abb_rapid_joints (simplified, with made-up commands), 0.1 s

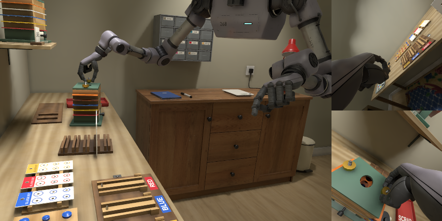R joints 6 40 99 18 -74 38, 501 -533 194, -1 -1 -100, 85 -53 0, 20, tips 16 29 124, 22 62 124, 5 65 125, -12 41 58, -27 38 54. L joints -15 27 124 2 -48 3, 472 388 220, 43 30 -86, -90 26 -36, 0, tips 32 -78 94, 26 -110 121, 5 -40 64, -11 -38 59, -27 -36 54. Torso joints 614. Base. Camera 1122 654 396, -68 -69 -26, -72 69 5
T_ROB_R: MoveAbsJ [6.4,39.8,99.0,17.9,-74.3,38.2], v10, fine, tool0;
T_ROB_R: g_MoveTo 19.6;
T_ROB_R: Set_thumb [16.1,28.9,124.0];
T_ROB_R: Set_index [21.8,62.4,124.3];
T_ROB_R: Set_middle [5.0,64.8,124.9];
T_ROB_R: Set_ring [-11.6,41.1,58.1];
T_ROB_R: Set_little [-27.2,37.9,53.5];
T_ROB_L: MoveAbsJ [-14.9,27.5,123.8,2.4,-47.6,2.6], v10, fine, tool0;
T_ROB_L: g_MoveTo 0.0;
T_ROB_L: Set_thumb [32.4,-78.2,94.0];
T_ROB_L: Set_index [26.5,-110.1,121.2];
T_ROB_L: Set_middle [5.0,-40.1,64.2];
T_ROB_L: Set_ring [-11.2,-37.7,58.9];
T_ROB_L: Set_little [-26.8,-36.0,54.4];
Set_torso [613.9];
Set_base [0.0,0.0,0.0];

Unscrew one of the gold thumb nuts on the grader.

T_ROB_R: MoveAbsJ [2.8,50.2,98.1,43.3,-62.0,12.7], v1500, fine, tool0;
T_ROB_R: g_MoveTo 4.6;
T_ROB_R: Set_thumb [16.3,47.9,118.0];
T_ROB_R: Set_index [21.9,56.9,122.9];
T_ROB_R: Set_middle [5.0,55.0,121.1];
T_ROB_R: Set_ring [-11.6,42.1,56.1];
T_ROB_R: Set_little [-27.2,38.9,51.5];
T_ROB_L: MoveAbsJ [-14.8,27.3,123.8,2.2,-47.7,2.5], v20, fine, tool0;
T_ROB_L: Set_thumb [32.3,-78.2,94.0];
T_ROB_L: Set_index [26.7,-109.6,121.0];
T_ROB_L: Set_middle [5.0,-39.9,65.0];
T_ROB_L: Set_ring [-10.8,-37.7,58.9];
T_ROB_L: Set_little [-26.9,-36.0,54.3];
Set_base [-0.1,-0.2,0.0];
